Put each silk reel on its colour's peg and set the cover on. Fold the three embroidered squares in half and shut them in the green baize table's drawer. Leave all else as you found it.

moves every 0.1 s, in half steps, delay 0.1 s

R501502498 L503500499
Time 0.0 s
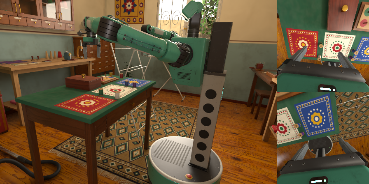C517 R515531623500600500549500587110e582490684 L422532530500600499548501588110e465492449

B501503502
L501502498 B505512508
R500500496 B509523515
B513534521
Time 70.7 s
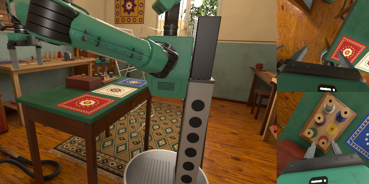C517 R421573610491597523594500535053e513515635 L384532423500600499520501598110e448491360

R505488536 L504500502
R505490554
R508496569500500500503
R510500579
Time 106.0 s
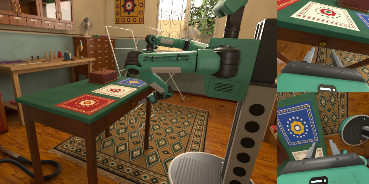C517 R523552596500600501590500457045e608507632 L503610532421550536541500591055e495529459

L457530523
L458526522e500500500
L463522520e499492502
L470516516
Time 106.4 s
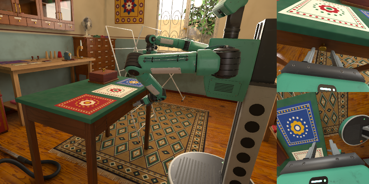C517 R523552596500600501590500457045e608507632 L494615537421550536541500591055e496530460

L479512512
L485508508
hold
hold
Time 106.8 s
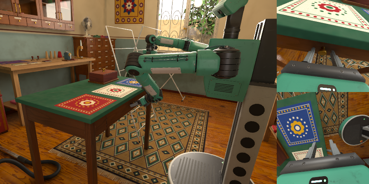C517 R523552596500600501590500457045e608507632 L490616538421550536541500591055e496530460

L499502502500500500460
L499504502500500500460
L499504502500500500460
L499502502498500499466
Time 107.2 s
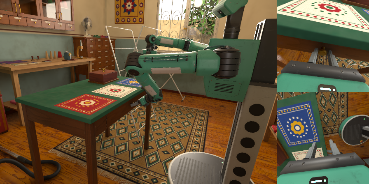C517 R523552596500600501590500457045e608507632 L490617538421549536541500591029e496531460

L502502505
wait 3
L504502504
L508502502
L517502497
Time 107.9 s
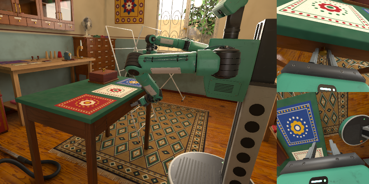C517 R523552596500600501590500457045e608507632 L490617538421550535541500591029e496530460

R501502503 L530502493
L543502485
L548502484
L549502482
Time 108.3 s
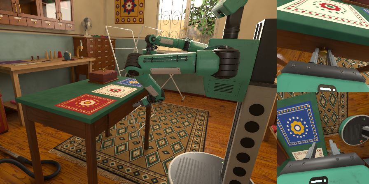C517 R523552596500600501590500457045e608507632 L496617535421549535541500591029e496531460

L551502483
L551502483
L551502483
L551502483
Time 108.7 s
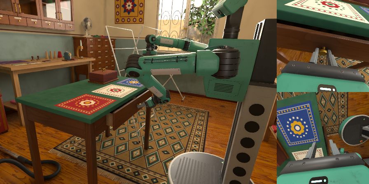C517 R523552596500600501590500457045e608507632 L505617531421549535541500591029e497533462

L551502483
L551502483
L551502483
L551502483
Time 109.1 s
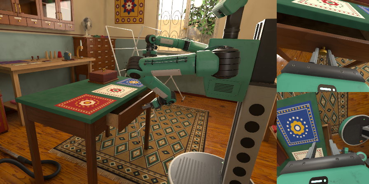C517 R523552596500600501590500457045e608507632 L513617527420549535541500591029e498536463

L551502483
L552502481
L551502483
L549502482
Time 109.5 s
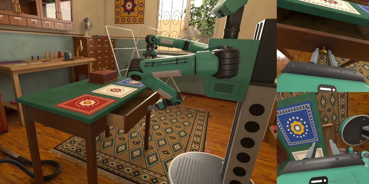C517 R523552596500600501590500457045e608507632 L522617523420549535541500591029e500539466

L551502483
L549502482
L546502485
L540502486
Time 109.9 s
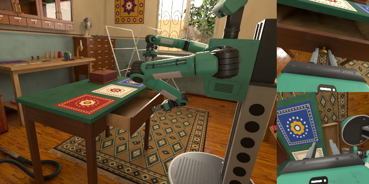C517 R523552596500600501590500457045e608507632 L530617519420549535541500591029e502542469

L538502487
L531502491
hold
hold
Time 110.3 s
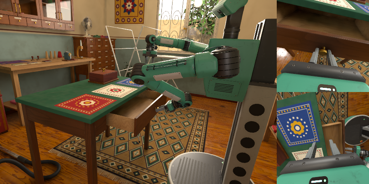C517 R523552596500600501590500457045e608507632 L535617517420549535541500591029e503545470

hold
L513502500
L517502497
L520502496
L520502496499502497500
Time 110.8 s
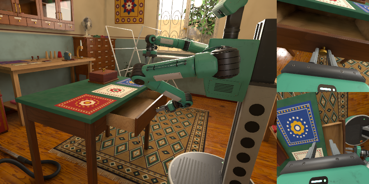C517 R523552596500600501590500457045e608507632 L536617517420549535541500591029e504545471

L522502495
L522502495
L522502495
L520502496
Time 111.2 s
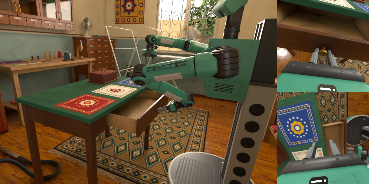C517 R523552596500600501590500457045e608507632 L538617516421549535541500591029e505547472

L520502496
L520502496
L522502495
L522502495
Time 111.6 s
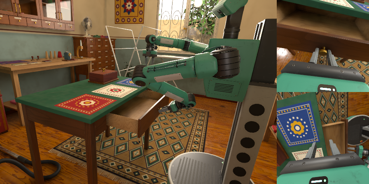C517 R523552596500600501590500457045e608507632 L540617515421549535541500591029e505548472

L522502495
L520502496
L520502496500502496500
L520502496
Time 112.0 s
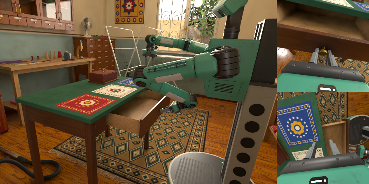C517 R523552596500600501590500457045e608507632 L542617514421550536541500591029e506549473

L521502497499502497500
L522502495
L522502495
L520500496
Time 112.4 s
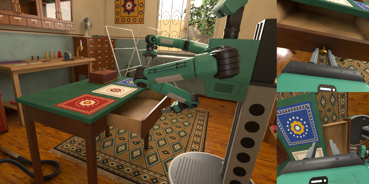C517 R523552596500600501590500457045e608507632 L545617513421550536541500591029e507550474

L520500496497502496500
L521500497
L522500495
L522500495
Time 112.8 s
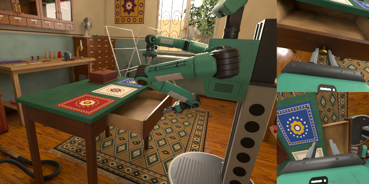C517 R523552596500600501590500457045e608507632 L547617512422551535541500591029e509547479

L520500496
L520500496
L521500497499502497500
L522500495
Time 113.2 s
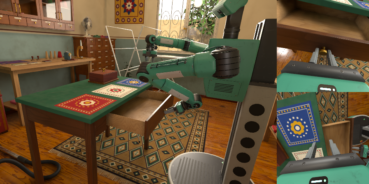C517 R523552596500600501590500457045e608507632 L549617511422551535541500591029e512544484

L522500495
L520500496
L520500496
L520500496
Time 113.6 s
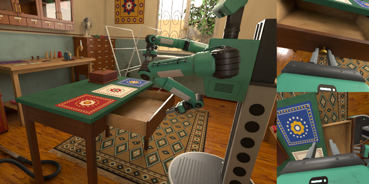C517 R523552596500600501590500457045e608507632 L551617510422551536541500591029e515542488

L522500495
L522500495
L522500495499502497500
L520500496
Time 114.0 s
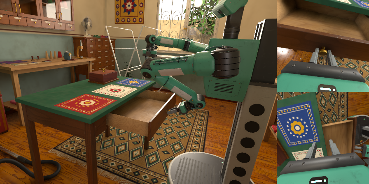C517 R523552596500600501590500457045e608507632 L554617509422551536541500591029e518540492

L517500497
hold
hold
L511500501
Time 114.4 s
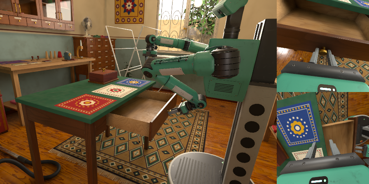C517 R523552596500600501590500457045e608507632 L554617508422551536541500591029e519540493

hold
L499502502500500500500
hold
hold
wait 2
